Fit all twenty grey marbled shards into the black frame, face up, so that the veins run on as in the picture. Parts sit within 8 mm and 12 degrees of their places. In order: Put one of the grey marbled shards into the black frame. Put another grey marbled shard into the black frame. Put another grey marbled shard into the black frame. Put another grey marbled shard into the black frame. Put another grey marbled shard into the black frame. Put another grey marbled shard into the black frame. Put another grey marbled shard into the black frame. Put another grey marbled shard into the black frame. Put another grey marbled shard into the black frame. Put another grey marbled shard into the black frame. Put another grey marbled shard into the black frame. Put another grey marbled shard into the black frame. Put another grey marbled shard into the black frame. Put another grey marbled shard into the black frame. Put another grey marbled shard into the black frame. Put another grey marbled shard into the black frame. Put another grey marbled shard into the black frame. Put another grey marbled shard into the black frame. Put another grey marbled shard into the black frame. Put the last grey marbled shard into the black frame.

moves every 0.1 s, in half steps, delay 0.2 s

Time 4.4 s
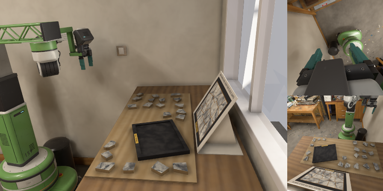C521 R397587637500600500471500404094e318541657

hold
R500494500
R500482500e500482500
R500464500e500464500
R500450500e500452500
R500500500e499496502
Re500520500
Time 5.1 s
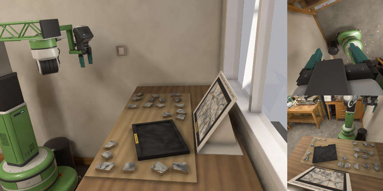C521 R397581637500600500471500404094e318535657

hold
hold
hold
hold
B502499501
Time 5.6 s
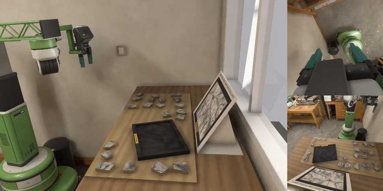C521 R397583637500600500471500404094e318537657

B506498502
B513496504
B519494506
B525492508
B530490509
B535489511
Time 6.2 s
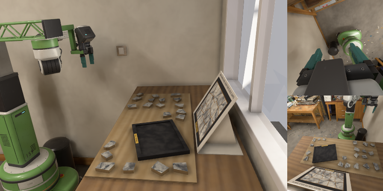C521 R402584635500600500472500404094e324537653

B539487512
B542486513
B544486514
B546486515
B547485515
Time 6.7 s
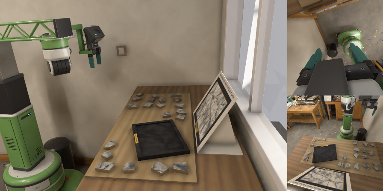C521 R418583628500600500476500403094e340537642

B546485515
B545486514
B543486514
B540487513
B536488511
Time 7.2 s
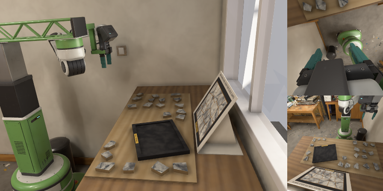C521 R438584621500600500482500402094e359537631

B532490510
B527491509
B521493507
B515495504
B508497502
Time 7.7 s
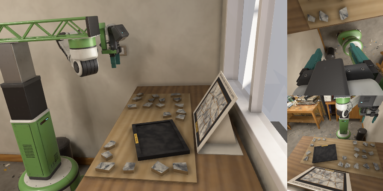C521 R453584617500600500486500401094e372537625

hold
hold
hold
hold
R500520500500504500481
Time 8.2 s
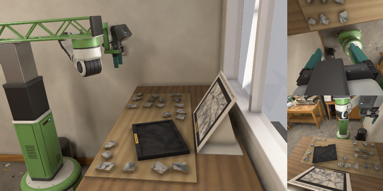C521 R455584616500600500486500401094e374537624

R500544500500510500500
R500578500500526500500e501554516
R500604500500540500500e500570518
R500620500500552500500e500586518
R501622498500556500500e502586514
